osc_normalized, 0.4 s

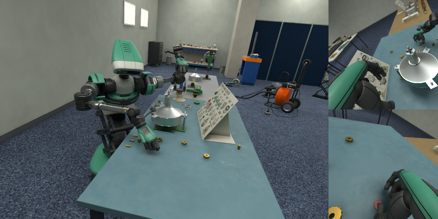R 752 -78 17, 1 31 -95, 100 -1 1, 20, tips 17 22 106, 17 71 107, 7 43 74, -10 40 66, -22 39 60. L 417 299 312, 12 -12 -98, -97 19 -15, 59, tips 15 -10 125, 24 -84 125, 7 -84 125, -10 -40 66, -22 -39 60. Base. Camera 1501 -558 598, -76 53 -37, 54 84 8

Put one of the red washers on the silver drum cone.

[-0.065, -0.016, 0.038, 0.000, 0.000, 0.000, 0.73, 0.000, 0.009, 0.000, 0.004, 0.004, 0.007, 0.000, 0.000, 0.006, -0.006, 0.000, 0.001, 0.005, 0.000, 0.000, 0.000, 0.000, 0.000, 0.000, 0.000, 0.000, -0.22, 0.000, 0.000, 0.000, 0.000, 0.000, 0.000, 0.000, 0.000, 0.000, 0.000, 0.000, 0.000, 0.000, 0.000, 0.000, 0.000, 0.000, 0.000]
